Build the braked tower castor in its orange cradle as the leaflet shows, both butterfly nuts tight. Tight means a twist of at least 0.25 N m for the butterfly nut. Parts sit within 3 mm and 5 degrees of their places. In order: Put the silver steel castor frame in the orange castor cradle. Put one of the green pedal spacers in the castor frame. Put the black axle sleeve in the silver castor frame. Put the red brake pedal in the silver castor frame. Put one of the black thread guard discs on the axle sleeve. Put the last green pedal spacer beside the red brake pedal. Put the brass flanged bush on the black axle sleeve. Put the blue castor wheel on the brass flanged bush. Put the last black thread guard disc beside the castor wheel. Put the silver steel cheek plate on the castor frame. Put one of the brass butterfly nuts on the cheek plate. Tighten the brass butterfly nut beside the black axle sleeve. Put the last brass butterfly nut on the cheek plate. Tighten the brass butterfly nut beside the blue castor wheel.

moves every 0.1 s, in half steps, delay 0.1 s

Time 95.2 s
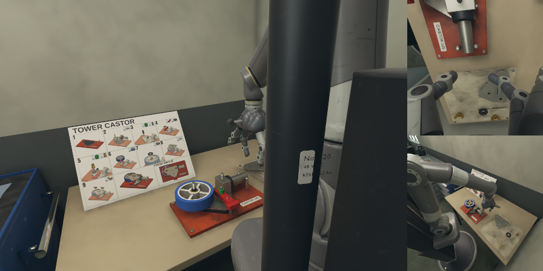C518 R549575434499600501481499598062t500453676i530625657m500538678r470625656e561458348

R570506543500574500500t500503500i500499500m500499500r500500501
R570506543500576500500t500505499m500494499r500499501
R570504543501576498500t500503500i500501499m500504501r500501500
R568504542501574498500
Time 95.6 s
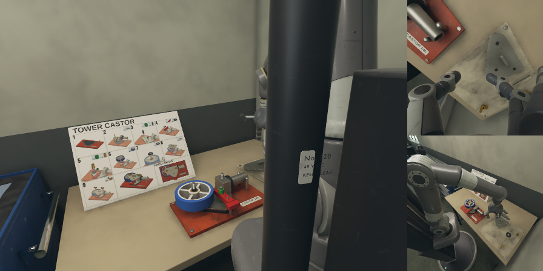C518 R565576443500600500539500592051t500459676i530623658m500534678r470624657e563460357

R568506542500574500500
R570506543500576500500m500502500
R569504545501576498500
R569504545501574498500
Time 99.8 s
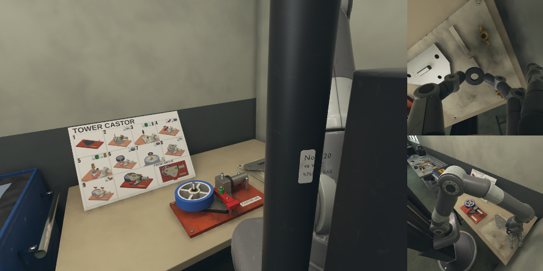C518 R593584461500600500600500498037t500467675i530606671m500528677r470605672e568467375

R399482440500444500500
R397488439497444501500
R398490437497444501500
R398488437497444501500
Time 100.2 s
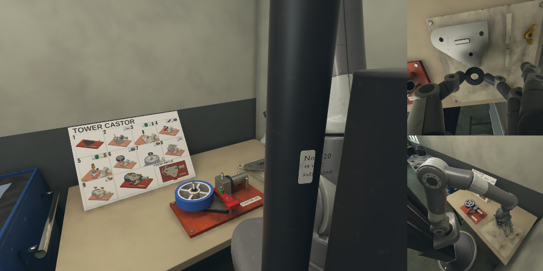C518 R571580448500600501592500540037t500467675i530600675m500528677r470603673e563461360

R398488437497442501500
R398488437497442501500
R398488437497444501500
R396488436499444502500
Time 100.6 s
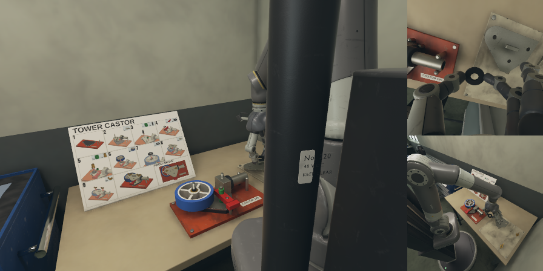C518 R548577433501600500565499576037t500467675i530599675m500528677r470603673e560458347

R397490439499444502500
R397488439497444501500
R397488439497444501500
R398488437497444501500
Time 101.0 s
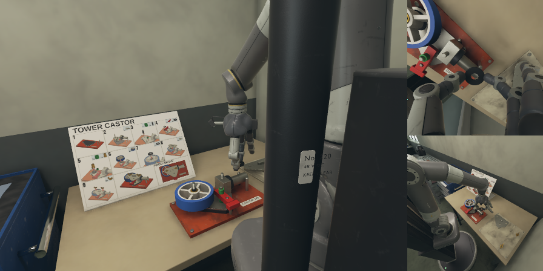C518 R525575420501600500527499596037t500467675i530599675m500528677r470603673e558457339

R400488438497444501500
R404490443498448504500
R413490447498454504500
R425494454497458501500
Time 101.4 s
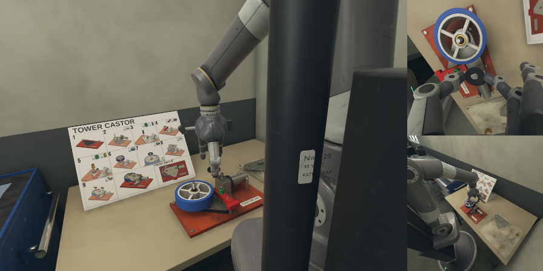C518 R503573406501600500485500599037t500467675i530599675m500528677r470603673e557457337

R438500464497464501500
R456510476499476502500
R477522487499486502500
R493524496499492502500
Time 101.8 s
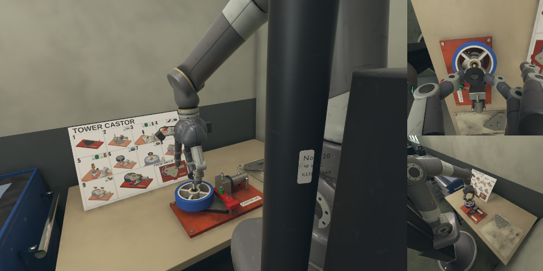C518 R491574399501600500462501593037t500467675i530599675m500528677r470603673e554458340

hold
R500502500
hold
hold
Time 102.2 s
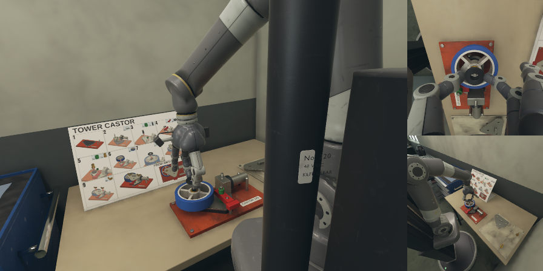C518 R491576398500600499460501592037t500467675i530599675m500528677r470603673e554458341

R502504501498502504500
R504508500
R504514502498500504500
R502520501
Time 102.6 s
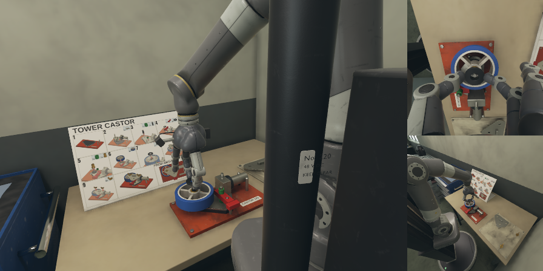C518 R491577399499600498461501592037t500467675i530599675m500528677r470603673e554458342

R500522500
R500520500
R501516498
R500512500
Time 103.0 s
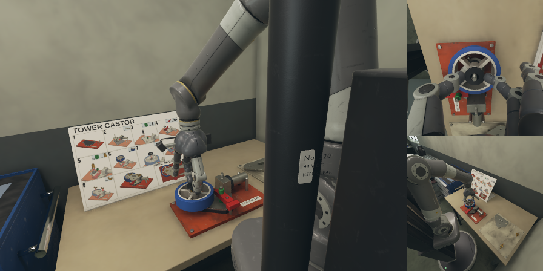C518 R491582399498600498460502592037t500467675i530599675m500528677r470603673e553458344

R500510500
R500510500
hold
hold
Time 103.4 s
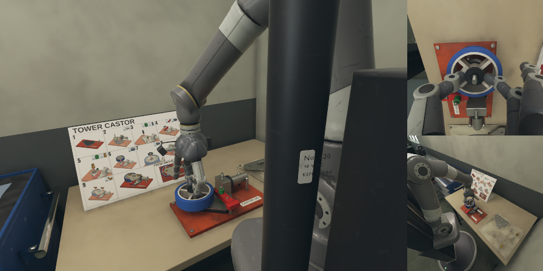C518 R491584399498600498460501592037t500467675i530599675m500528677r470603673e552458346

hold
hold
hold
R500502500
hold
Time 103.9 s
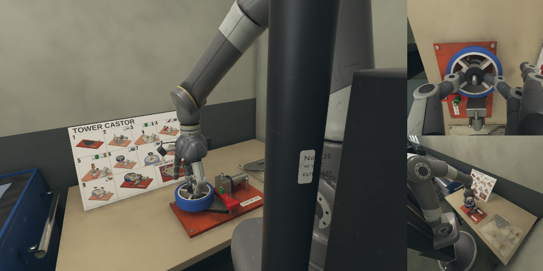C518 R491584399498600498460501592037t500467675i530599675m500528677r470603673e552458346

hold
R502500501t500509498m500488497r500504498
R502498501t500503499m500496499r500501499
R500498500t500499500m500501500r500499500
R500498500t500498500m500502500r500499501
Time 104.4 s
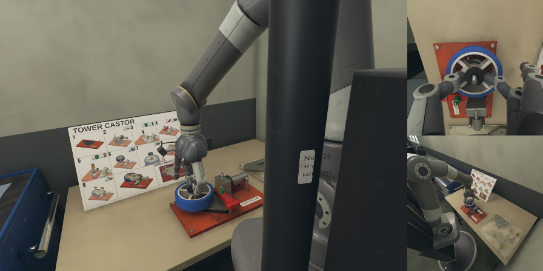C518 R491584399498600498460501592038t500467675i530599675m500529677r470604673e552458345

R500494500t500496500m500503500
R500488500500502500500t500501500i500525482m500498500r500516489
R500470500501514498500t500506499i500521485m500491498r500517488
R506452506501528498500t500511498i500510493m500484496r500511492
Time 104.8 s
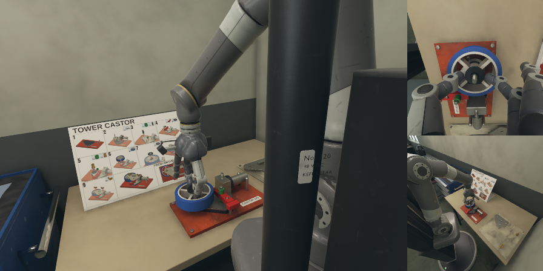C518 R491582399498600498462501593042t500465675i530610668m500530678r470611669e553458343

R524454522500546500500t500502501i500509492m500499501r500510491
R546468541500562500500t500503501m500500502
R558486552500570500500t500502502m500501503
R561498554500572500500
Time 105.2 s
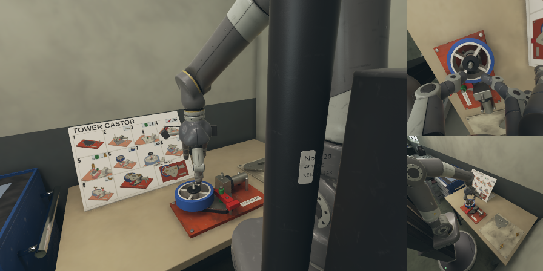C518 R498573405498600499501501600030t500471676i530622658m500524678r470619662e556457339

R562502557501572498500t500505500m500497500
R561502559501570498500t500504499i500501500m500495499r500505495
R562504557500570500500t500508497i500498502m500488496r500502498
R565502556500570500500t500502500i500500501m500501500r500503497
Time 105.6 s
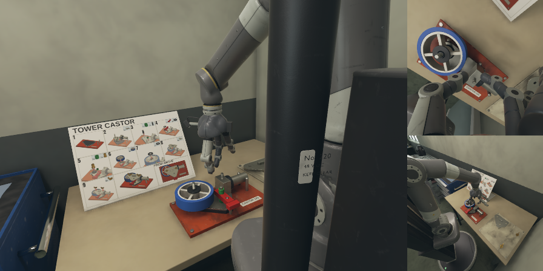C518 R512574418498600500554501584021t500475676i530625656m500520678r470619662e557458343

R562502557501570498500m500503501r500503497
R562502557499570497500r500503497
R562502557499570497500
R564502558501570498500r500505496
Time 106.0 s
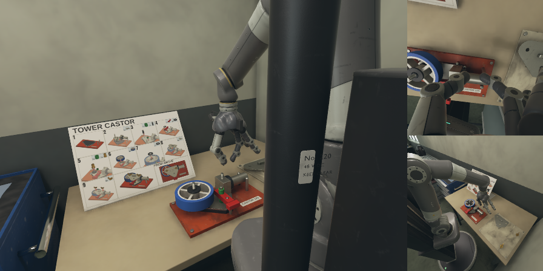C518 R526574430499600500590501543020t500477676i530625657m500520678r470616664e557459349

R562502557501570498500
R562502557501572498500
R562502557501570498500r500505496
R562502557501570498500r500504496
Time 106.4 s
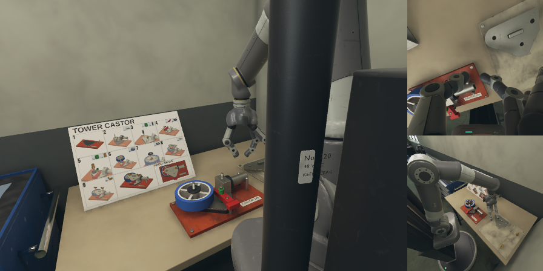C518 R540575443500600500599500489020t500477676i530625657m500520678r470621661e558460358

R562502557500570500500
R562504557500570500500r500504496
R562504557501570498500r500503497
R559508555501568498500
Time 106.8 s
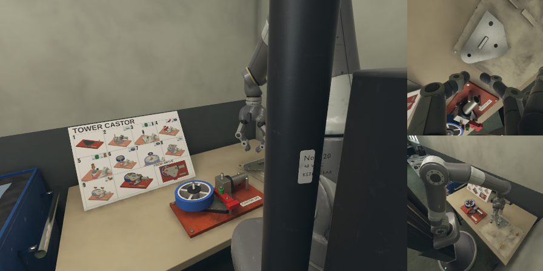C518 R554575456500600500579500439020t500477676i530625657m500520678r470621660e559464369

R546526541502560501500e509518542
R529542525502546501500r500503497e508516536
R514544512501526498500e502512526
R503536504r500503497
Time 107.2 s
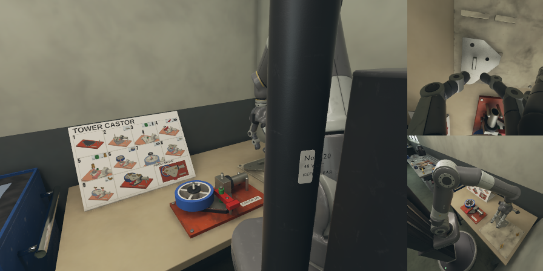C518 R563582464500600499548500412020t500477676i530625657m500520678r470619662e560468377

R498520499r500503497
Rr500503497
Rr500506494
R500500500
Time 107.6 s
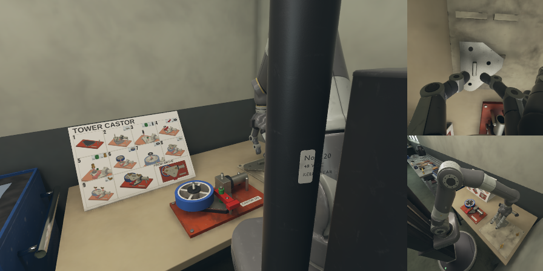C518 R563586464500600500547500412020t500477676i530625657m500520678r470617663e560468378

R500504500
R500516500
R500530500
R500536500
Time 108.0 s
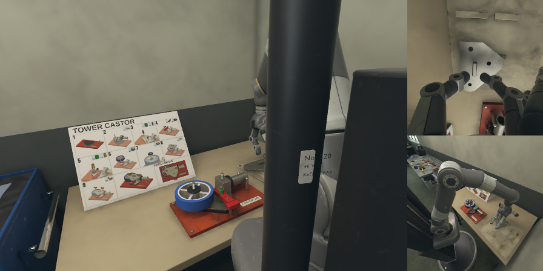C518 R563588464500600500547500412020t500477676i530625657m500520678r470619662e560469380

R500534500
R500526500
R500518500
R500510500
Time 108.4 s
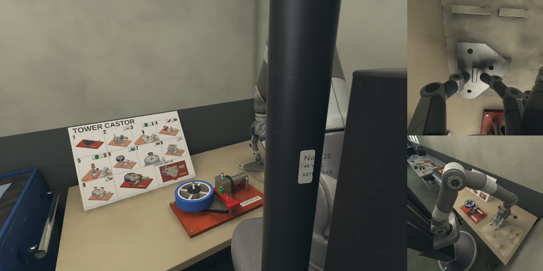C518 R563595464500600500547500412020t500477676i530625657m500520678r470619662e560471383

hold
hold
R501504498500500500500t500505500m500495500
hold
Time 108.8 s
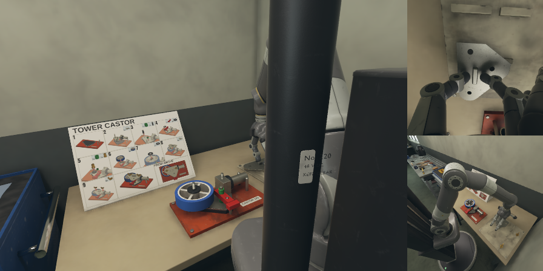C518 R563595464500600500547500412020t500477676i530625657m500520678r470619662e560470382

Rm500495500
R500504500t500505500m500495500
Rt500505500m500495500
Rm500499500
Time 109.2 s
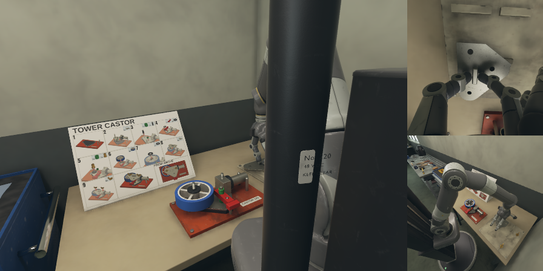C518 R563595464500600501547501412010t500482676i530625657m500515678r470619662e560470382

Rt500504498m500494497
Rt500512495i500496503m500481491r500503498
Rt500519491i500493506m500469484r500499501
Rt500521490i500493506m500467482r500495504
R500492500i500492506r500491506
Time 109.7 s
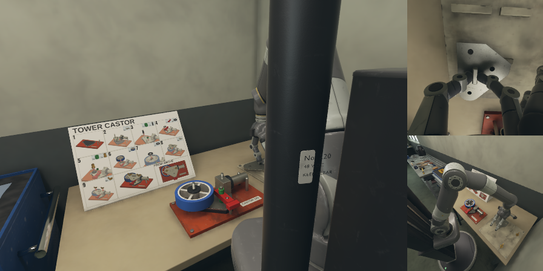C518 R563595464500600501547501412006t500484675i530620661m500513677r470619662e560470382

R500474500i500492506r500492506
R496450495i500492506r500493505
R489428487i500492505r500492505
R470424467i500492505r500494504
